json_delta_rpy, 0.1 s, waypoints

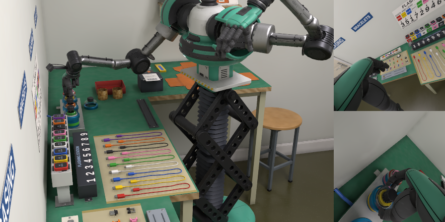R 526 -352 902, -1 0 -100, -7 -100 0, 54, tips 15 11 124, 24 80 126, 7 81 126, -10 42 56, -22 41 51. L 236 476 1279, 0 0 -100, -100 0 0, 96, tips 15 12 123, 21 -106 124, 4 -106 125, -13 -107 122, -28 -104 102. Base. Camera 1032 1516 1634, -44 -81 -39, -88 48 0

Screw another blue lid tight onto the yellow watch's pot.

{"right": {"position": {"x": -1.1, "y": -0.3, "z": 0.3}, "rotation": {"roll": 0.1, "pitch": -0.1, "yaw": 1.0}, "grip": 0.56, "thumb": {"thumb_x": -0.1, "thumb_y": 1.0, "thumb_z": -0.1}, "index": {"index_x": 0.0, "index_y": -0.1, "index_z": 0.1}, "middle": {"middle_x": 0.0, "middle_y": 0.0, "middle_z": -0.1}, "ring": {"ring_x": -0.2, "ring_y": 0.1, "ring_z": 0.3}, "little": {"little_x": 1.2, "little_y": -1.8, "little_z": 1.5}}, "left": {"position": {"x": -0.7, "y": 0.1, "z": -0.1}, "rotation": {"roll": 0.0, "pitch": -0.1, "yaw": 0.0}}, "base": {"forward": 0.0, "left": 0.1, "turn_left": 0.0}}
